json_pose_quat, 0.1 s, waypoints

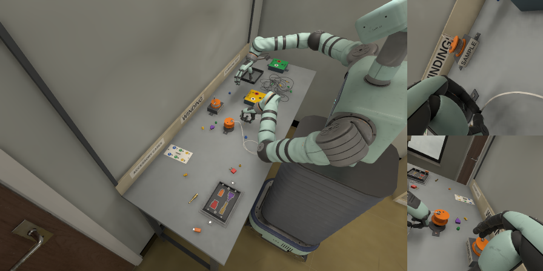R 522 -212 165, -22 31 -93, 49 86 17, 73, tips 13 -3 104, 17 81 105, 4 85 105. L 426 -55 32, 0 25 -97, -100 -2 -1, 0, tips 15 -31 90, 16 -45 91, 5 -37 56. Base. Camera 163 737 906, 36 -52 -77, -85 -53 -3
{"right": {"position": [0.522, -0.212, 0.165], "rotation": [0.148, -0.238, -0.952, -0.124], "gripper": 0.073, "thumb": [0.013, -0.003, 0.104], "index": [0.017, 0.081, 0.105], "middle": [0.004, 0.085, 0.105]}, "left": {"position": [0.426, -0.055, 0.032], "rotation": [0.092, -0.709, 0.694, 0.087], "gripper": 0.000, "thumb": [0.015, -0.031, 0.090], "index": [0.016, -0.045, 0.091], "middle": [0.005, -0.037, 0.056]}, "base": [0.000, 0.000, 0.000]}

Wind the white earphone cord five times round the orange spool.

{"right": {"position": [0.521, -0.213, 0.165], "rotation": [0.143, -0.237, -0.953, -0.125], "gripper": 0.068, "thumb": [0.013, -0.001, 0.104], "index": [0.018, 0.079, 0.105], "middle": [0.004, 0.080, 0.105]}, "left": {"position": [0.404, -0.069, 0.086], "rotation": [0.087, -0.719, 0.687, 0.052], "gripper": 0.001, "thumb": [0.015, -0.033, 0.089], "index": [0.016, -0.043, 0.090]}}
